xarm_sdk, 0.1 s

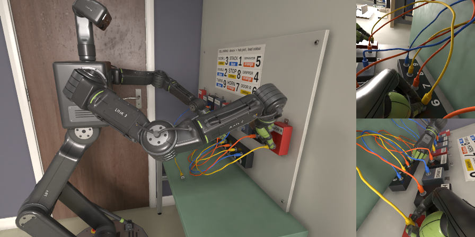R 623 -371 231, 54 -5 -84, 8 100 -1, 1, tips 16 33 125, 16 54 125, 6 45 63, -10 43 56, -22 42 50. L 632 -45 114, 67 -4 -74, 6 100 0, 0, tips 14 -42 124, 16 -53 126, 6 -44 72, -10 -41 64, -21 -39 57. Base. Camera 176 -890 497, 23 93 -29, 97 -24 2
right.set_servo_cartesian([622.8, -371.4, 231.4, -179.3, 33.0, 175.6])
right.set_gripper_position(12)
right.move_thumb(16.3, 33.2, 124.6)
right.move_index(16.3, 54.3, 124.8)
right.move_middle(6.1, 44.6, 63.3)
right.move_ring(-10.0, 43.3, 56.1)
right.move_little(-21.7, 42.1, 50.5)
left.set_servo_cartesian([631.6, -45.4, 114.0, 179.8, 42.4, 176.6])
left.set_gripper_position(0)
left.move_thumb(14.2, -41.9, 123.8)
left.move_index(16.4, -52.7, 125.6)
left.move_middle(5.9, -43.8, 71.6)
left.move_ring(-9.9, -40.7, 63.9)
left.move_little(-21.4, -39.5, 57.4)
base.move(0.0, 0.0, 0.0)

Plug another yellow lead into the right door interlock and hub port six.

right.set_servo_cartesian([624.9, -371.7, 230.2, -179.3, 32.8, 175.4])
right.set_gripper_position(0)
right.move_thumb(16.3, 41.2, 122.6)
right.move_index(17.3, 47.3, 122.8)
right.move_middle(6.0, 44.7, 63.3)
right.move_ring(-10.3, 42.7, 56.8)
right.move_little(-21.9, 42.2, 51.0)
left.set_servo_cartesian([631.7, -43.8, 111.9, 179.5, 42.1, 176.5])
left.move_thumb(15.2, -43.9, 122.8)
left.move_index(16.4, -49.7, 123.6)
left.move_middle(5.8, -43.8, 71.4)
left.move_ring(-10.0, -40.1, 62.7)
left.move_little(-21.1, -39.6, 56.9)
base.move(0.1, 0.0, 0.0)
